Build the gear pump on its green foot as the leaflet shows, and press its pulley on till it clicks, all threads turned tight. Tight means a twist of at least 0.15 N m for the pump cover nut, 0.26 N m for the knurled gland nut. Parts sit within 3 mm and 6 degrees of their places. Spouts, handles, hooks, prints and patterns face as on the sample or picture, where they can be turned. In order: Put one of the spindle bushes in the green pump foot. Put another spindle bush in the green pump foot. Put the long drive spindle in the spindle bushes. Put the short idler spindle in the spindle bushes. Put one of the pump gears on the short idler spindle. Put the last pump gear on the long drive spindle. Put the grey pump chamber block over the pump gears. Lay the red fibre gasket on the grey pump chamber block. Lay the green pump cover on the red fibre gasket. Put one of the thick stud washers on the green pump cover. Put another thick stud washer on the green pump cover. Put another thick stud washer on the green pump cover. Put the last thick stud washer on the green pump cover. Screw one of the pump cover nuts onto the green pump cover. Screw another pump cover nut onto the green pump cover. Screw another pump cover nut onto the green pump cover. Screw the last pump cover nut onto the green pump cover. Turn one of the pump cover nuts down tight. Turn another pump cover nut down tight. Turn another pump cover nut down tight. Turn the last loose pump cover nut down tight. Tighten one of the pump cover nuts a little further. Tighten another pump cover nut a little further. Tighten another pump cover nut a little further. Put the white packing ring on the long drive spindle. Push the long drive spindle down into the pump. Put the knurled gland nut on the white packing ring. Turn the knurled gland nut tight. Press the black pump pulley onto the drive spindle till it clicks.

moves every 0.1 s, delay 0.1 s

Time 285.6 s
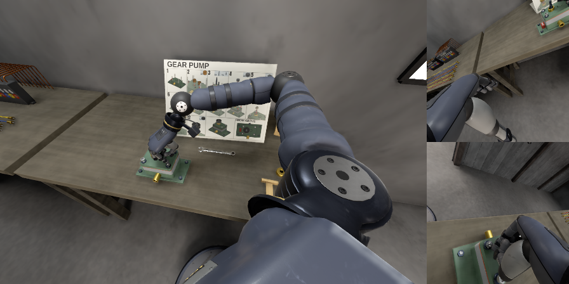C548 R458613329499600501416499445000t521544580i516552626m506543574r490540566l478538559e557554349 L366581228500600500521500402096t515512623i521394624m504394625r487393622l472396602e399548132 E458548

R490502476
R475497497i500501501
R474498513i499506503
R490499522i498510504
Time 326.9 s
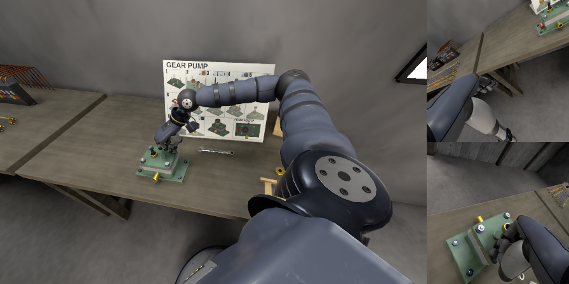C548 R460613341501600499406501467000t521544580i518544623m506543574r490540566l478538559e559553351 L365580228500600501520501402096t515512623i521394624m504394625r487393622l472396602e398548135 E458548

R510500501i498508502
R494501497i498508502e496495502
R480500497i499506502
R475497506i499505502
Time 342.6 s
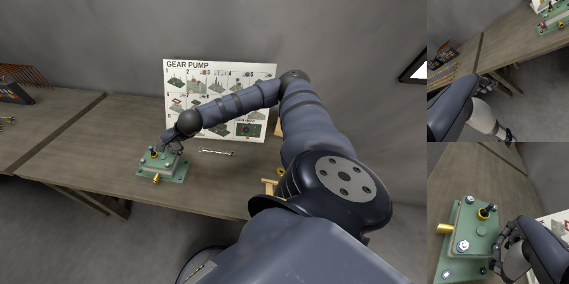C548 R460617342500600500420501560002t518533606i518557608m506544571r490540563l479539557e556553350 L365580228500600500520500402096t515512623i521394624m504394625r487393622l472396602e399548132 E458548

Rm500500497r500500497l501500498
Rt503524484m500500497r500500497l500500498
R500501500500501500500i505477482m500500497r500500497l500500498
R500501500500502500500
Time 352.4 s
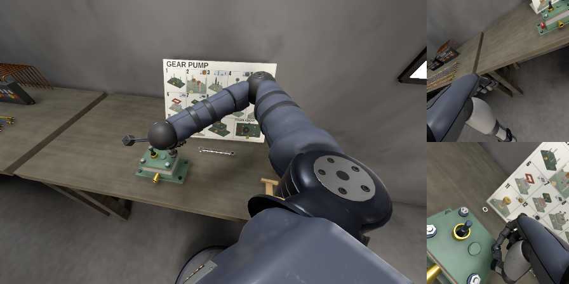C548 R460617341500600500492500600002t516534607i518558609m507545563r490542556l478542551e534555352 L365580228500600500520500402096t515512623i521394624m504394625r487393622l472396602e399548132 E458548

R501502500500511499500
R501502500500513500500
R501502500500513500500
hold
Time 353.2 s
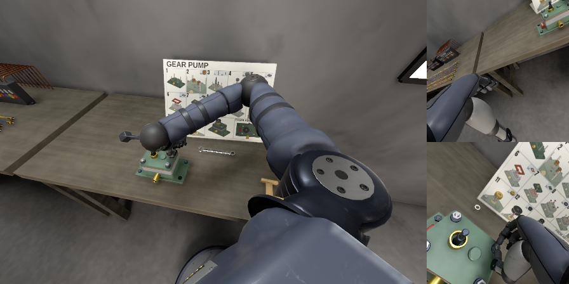C548 R460617341500600500510500600002t516534607i518558609m507545563r490542556l478542551e529557352 L365580228500600500520500402096t515512623i521394624m504394625r487393622l472396602e399548132 E458548

hold
R500500500500500500500 B500500500
hold
hold
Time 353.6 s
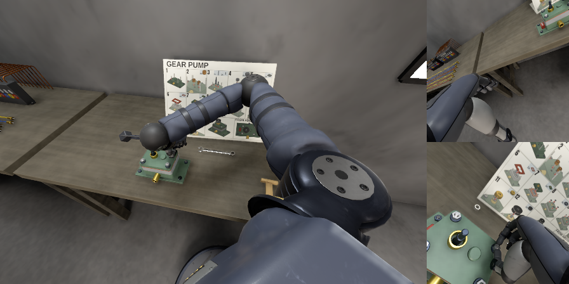C548 R460617341500600500510500600002t517534607i518558609m507545563r490542556l478542551e529557352 L365580228500600500520500402096t515512623i521394624m504394625r487393622l472396602e399548132 E458548

hold
Rt505522486i505480485
Rt502510495i502490495
Rt500499500i500501500
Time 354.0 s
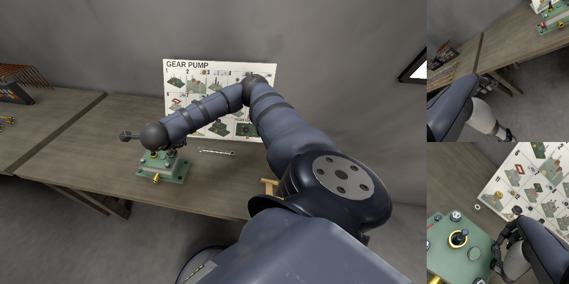C548 R460617341500600500510500600002t517534607i518558609m507545563r490542556l478542551e529557352 L365580228500600500520500402096t515512623i521394624m504394625r487393622l472396602e399548132 E458548

Rt500498500i500502500
Rt500496501i499503500
Rt500495501i499504500
Rt500495500i499506499m500499504r500499502l500499501
Rt501499499i500504499m500498507r500498506l501498505
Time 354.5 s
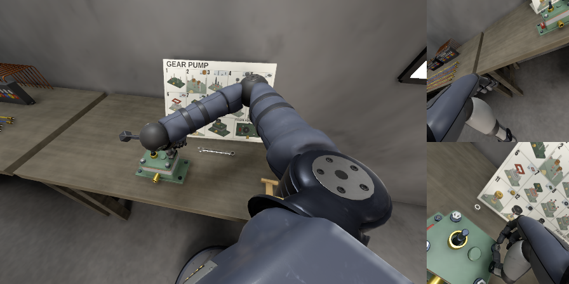C548 R460617341500600500510500599011t517528608i517564609m507544565r490542557l478541552e529557352 L365580228500600500520500402096t515512623i521394624m504394625r487393622l472396602e399548132 E458548

Rt501501499m500498507l500499504
Rm500500506l500499502
Rm500501504r500500502l500500502
Rm500501503r500500502
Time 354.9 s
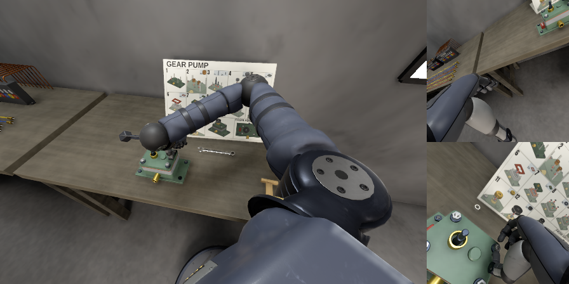C548 R460617341500600500510500599010t518529607i518565608m507543573r490540563l478540556e529557352 L365580228500600500520500402096t515512623i521394624m504394625r487393622l472396602e399548132 E458548

Rt500501500r500500502
Rr500500502l500500502
R500501500500492500500r500500502
R500502501500482500500r500500502
R500501501500472500500l501500501
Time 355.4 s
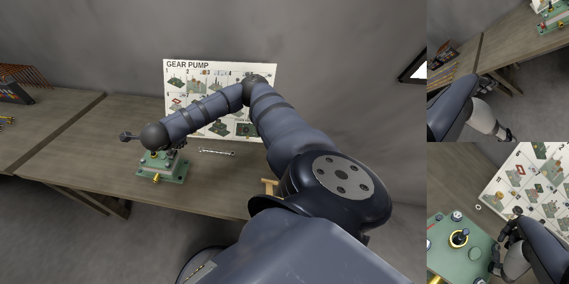C548 R460617341500600500502500600009t518530607i518565608m507544574r490540565l478540558e532557352 L366580228500600500520500402096t515512623i521394624m504394625r487393622l472396602e399548132 E458548

R500500501500465500500
R500500501500461500500l501499501e537491499
R499500501500460500500
R499500501499460501500
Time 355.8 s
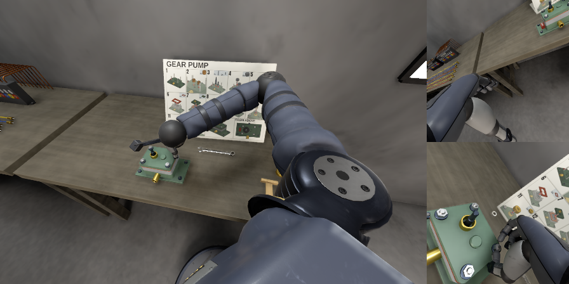C548 R460618342501600500451500587009t518530607i518565608m507544574r490540566l479539560e547554352 L365580228500600500520500402096t515512623i521394624m504394625r487393622l472396602e399548132 E458548

R500500500499460501500
R500500501500465501500
R499500501500473501500e516494497
R499499501500484501500
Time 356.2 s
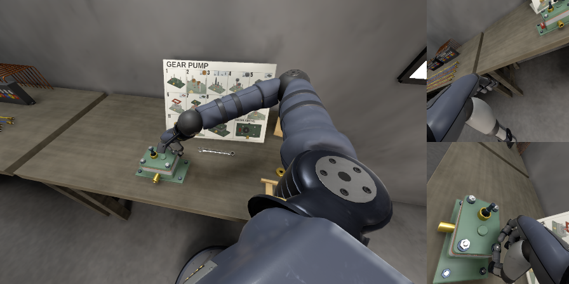C548 R459618342500600500413500549009t518530607i518565608m507544574r490540566l479539560e558552349 L365580228500600500520500402096t515512623i521394624m504394625r487393622l472396602e399548132 E458548

hold
R500500500499499500500
hold
hold
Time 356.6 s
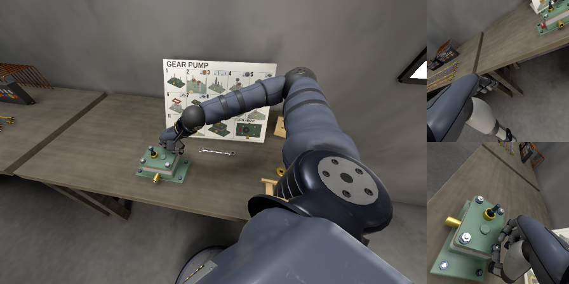C548 R459617342500600500409500540009t518530607i518565608m507544574r490540566l479539560e559551349 L365580228500600500520500402096t515512623i521394624m504394625r487393622l472396602e399548132 E458548

hold
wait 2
R501501499
hold
hold
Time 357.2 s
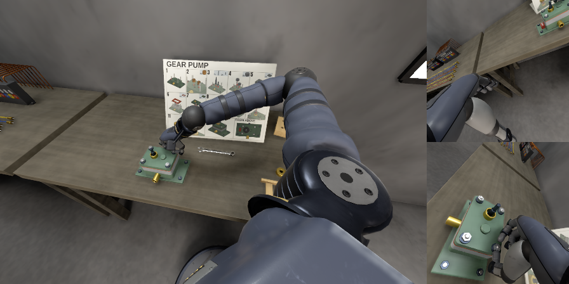C548 R459618342500600500409500541009t518530607i518565608m507544574r490540566l479539560e559552349 L365580228500600500520500402096t515512623i521394624m504394625r487393622l472396602e399548132 E458548

hold
Rt500505500i501494500
R500499500
Rt500500499i500494499
Ri500499499
Rt501509495i502490494m500500499r500500498l500500499
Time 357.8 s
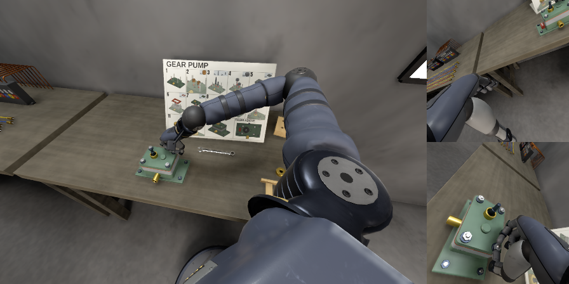C548 R459617342500600500409500541006t517531607i518560609m507544574r490540566l479539560e559552349 L365580228500600500520500402096t515512623i521394624m504394625r487393622l472396602e399548132 E458548

Rt502518491i504483489m500500497r500500497l500500497
Rt503523487i504479486r500500497l501500497
Ri505479485m500500497r500500497
Rt503523485i505477484m500500497r500500497l501501497
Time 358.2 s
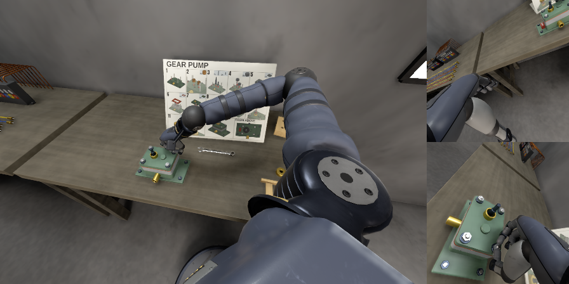C548 R459617342500600500409500541002t518534606i519558608m507544571r490540563l479539557e559552349 L365580228500600500520500402096t515512623i521394624m504394625r487393622l472396602e399548132 E458548

Ri505477483m500500497r500500497
Rm500500497r500500497l500500498
Rt503523484m500500497r500501497l500500498
hold
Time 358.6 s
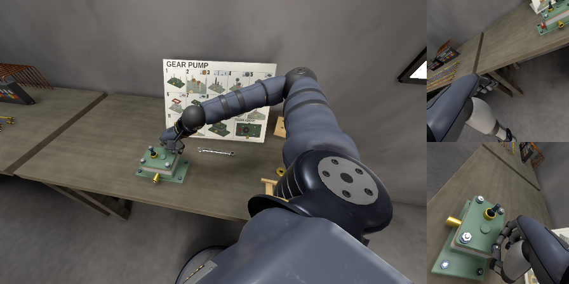C548 R459617342500600500409500541002t518534607i519558608m507544567r490540560l479539554e559551349 L365580228500600500520500402096t515512623i521394624m504394625r487393622l472396602e399548132 E458548

R500501500500502499500m500500497r500501498l500501498
R500501500500505500500
R500501500500507500500i505477482m500501498r500501498l500501499
R500501500500511500500
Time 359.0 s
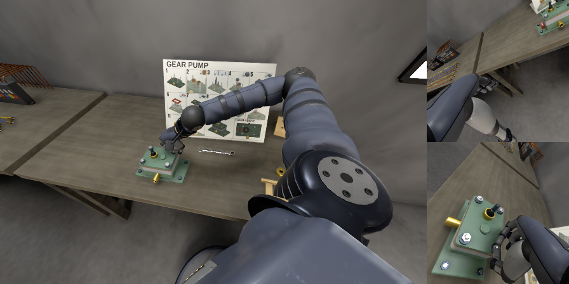C548 R459617342500600500411500545002t517534607i519558608m507544564r490541557l479540552e558552349 L365580228500600500520500402096t515512623i521394624m504394625r487393622l472396602e399548132 E458548

R501501500500516500500
R501501500501518500500r499501499l500501499
R501501501500517500500
R501501501500511500500
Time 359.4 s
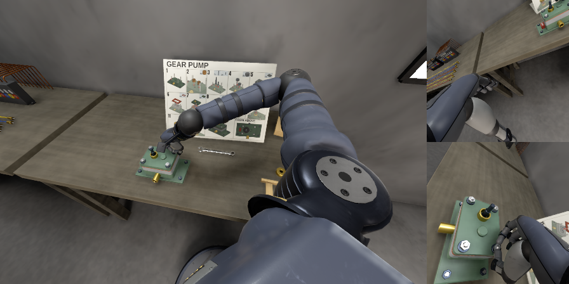C548 R460617341500600500423500564002t515534607i519558609m507545563r490542556l478542551e555553351 L366580228500600500520500402096t515512623i521394624m504394625r487393622l472396602e399548133 E458548

hold
hold
R501502501500505499500
R501502501500509499500
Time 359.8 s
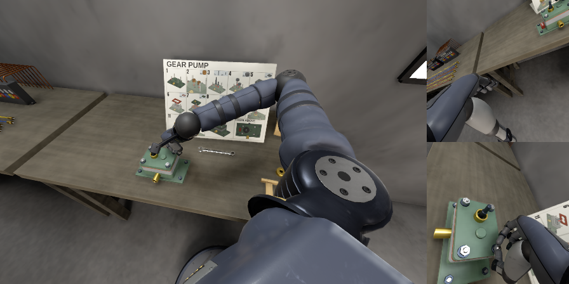C548 R459617341500600500428500570002t514534607i519558609m507545563r490542556l478542551e553554351 L365580228500600500520500402096t515512623i521394624m504394625r487393622l472396602e399548133 E458548

R502502501500510500500e491499501
R502502501500509500500t508523483r500501500
R502502501500506500500
hold
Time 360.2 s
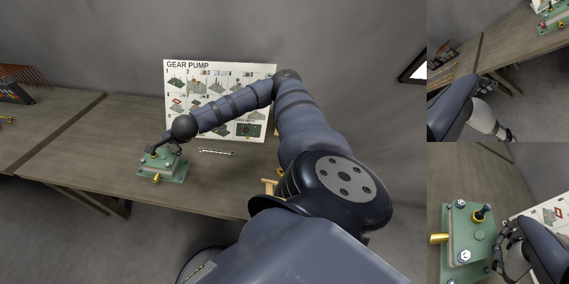C548 R460617341500600500436500577002t513534607i519558609m507545563r490543556l478542551e550554351 L366580228500600500520500402096t515512623i521394624m504394625r487393622l472396602e399548133 E458548

hold
R501502502499497499500
R501502502499492499500
R501502501500493500500
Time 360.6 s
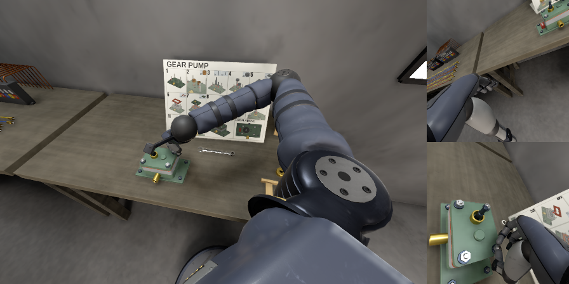C548 R459617341500600500434501575002t514534607i519558609m507545563r490543556l478542551e551553351 L366580228500600500520500402096t515512623i521394624m504394625r487393622l472396602e399548133 E458548

hold
R501502501500504500500
R501502501500509500500
R501502501500509500500
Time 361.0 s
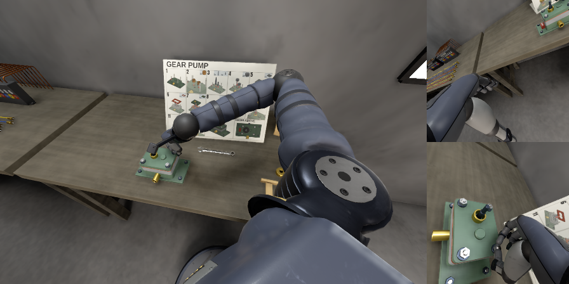C548 R459617341500600500433500574002t515534607i519558609m507545563r490543556l478542551e551554351 L365580228500600500520500402096t515512623i521394624m504394625r487393622l472396602e399548133 E458548

R501502501500508499500
Rt509523483i505477482
R502502501500503500500
hold
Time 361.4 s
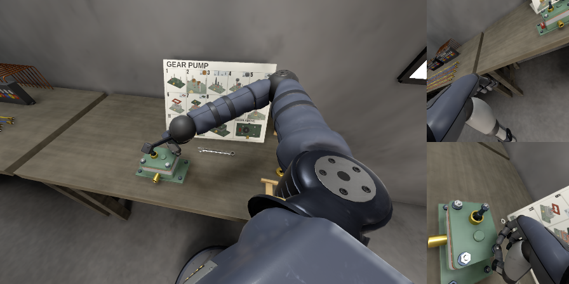C548 R459617341500600500439500580002t514534607i519558609m507545563r490543556l478542551e549554352 L365580228500600500520500402096t515512623i521394624m504394625r487393622l472396602e399548133 E458548

hold
R501502501499496499500
R501502501499492499500
R501502501500493500500
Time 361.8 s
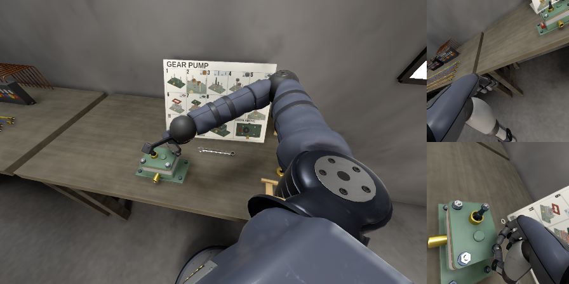C548 R459617341501600500435501576002t515534607i519558609m507545563r490543556l478542551e551554351 L365580228500600500520500402096t515512623i521394624m504394625r487393622l472396602e399548133 E458548

hold
R501502501500505500500
R501502501500511500500e492499502
R502502501500512500500
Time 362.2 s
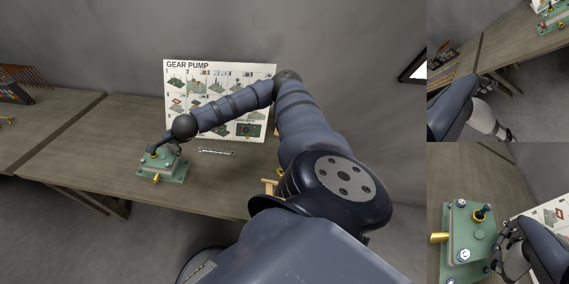C548 R459617341500600500436500577002t515534607i519558609m507545563r490543556l478542551e550554351 L365580228500600500520500402096t515512623i521394624m504394625r487393622l472396602e399548133 E458548

R502502501500510500500
R502502501500507499500t510524483
hold
hold
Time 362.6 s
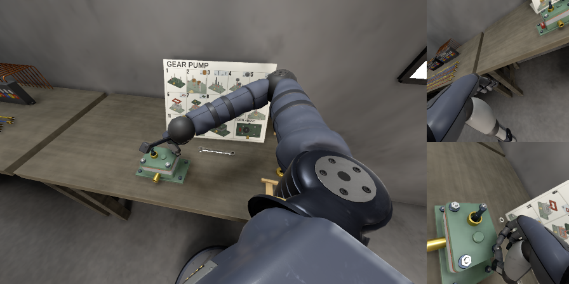C548 R460617341500600500445500583002t514534607i519558609m507545563r490543556l478542551e547554352 L366580228500600500520500402096t515512623i521394624m504394625r487393622l472396602e399548133 E458548

R502502501500497500500
R501502501500492500500
R501502501499493500500
hold
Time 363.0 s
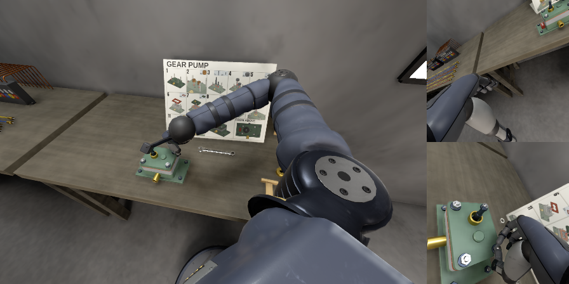C548 R459617341500600500438500578002t515534607i519558609m507545563r490543556l478542551e549554351 L365580228500600500520500402096t515512623i521394624m504394625r487393622l472396602e399548132 E458548

R501502501500505500500
R501502501500510500500
R502502501500511500500
R502502501500509500500
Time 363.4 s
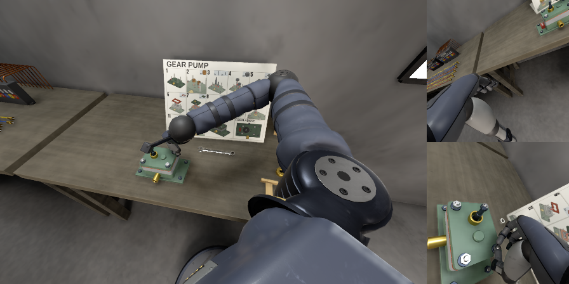C548 R460617341500600500445500584002t514534607i519558609m507545563r490543556l478542551e548554352 L366580228500600500520500402096t515512623i521394624m504394625r487393622l472396602e399548133 E458548

R502502501500506499500
R502502501500504499500
Rt511524482
hold
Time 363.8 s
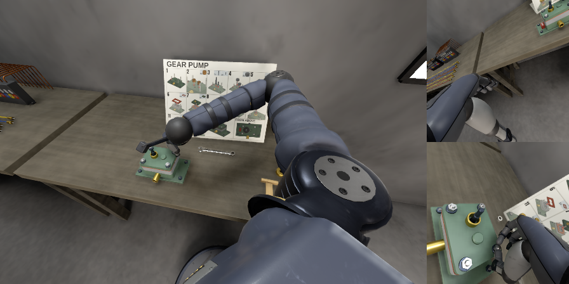C548 R460617341500600500449500586003t514534607i519558609m507545563r490543556l478542551e546555352 L366580228500600500520500402096t515512623i521394624m504394625r487393622l472396602e399548133 E458548

hold
R502502501500496500500
R502502501500492500500
R501502501500493500500
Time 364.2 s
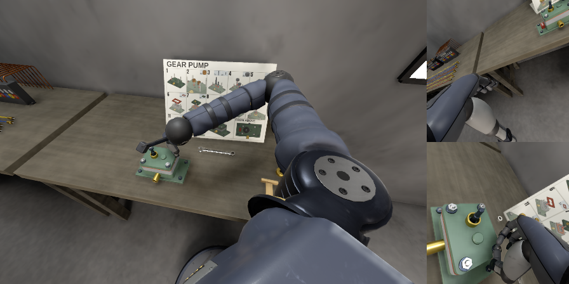C548 R460617341500600500444500583003t518534607i519558609m507545563r490543556l478542551e548555352 L366580228500600500520500402096t515512623i521394624m504394625r487393622l472396602e399548133 E458548

R501502501
R501502501499504500500e498496501
R502502501499509499500e492498501
R502502501500509499500
